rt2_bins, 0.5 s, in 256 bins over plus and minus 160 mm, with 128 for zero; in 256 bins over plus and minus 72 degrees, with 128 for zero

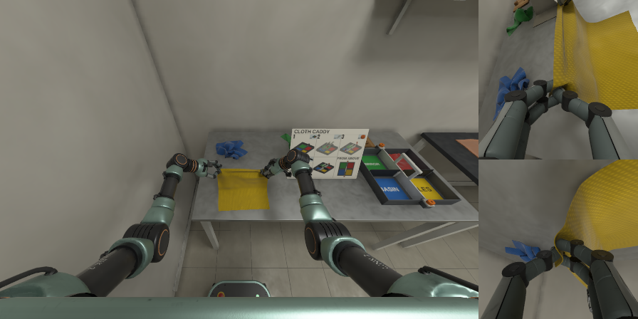R 651 -134 924, 34 46 -82, -90 42 -14, 0, tips 0 -4 143, 12 5 145, -12 4 144. L 645 105 937, 35 -67 -66, -88 0 -47, 0, tips 0 1 142, 12 -5 146, -12 -3 145. Base. Head 0 49. Camera 132 0 1610, 66 0 -75, 0 -100 0

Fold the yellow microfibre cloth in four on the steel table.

0 127 128 123 128 128 128 255 128 128 128 128 128 128 128 128 128 128 129 122 128 126 128 255 128 128 128 128 128 128 128 128 128 128 128 128 128 128
